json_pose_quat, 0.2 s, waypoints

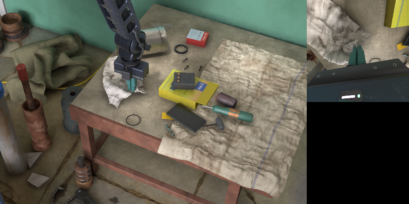R 874 -81 45, 0 0 -100, 43 -90 0, 2. Camera 172 -1022 1246, 44 51 -74, 76 -65 0
{"arm": {"position": [0.874, -0.081, 0.045], "rotation": [0.001, -0.975, -0.222, 0.002], "gripper": 0.002}}

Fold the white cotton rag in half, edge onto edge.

{"arm": {"position": [0.901, -0.104, 0.033], "rotation": [0.001, -0.973, -0.230, 0.002]}}
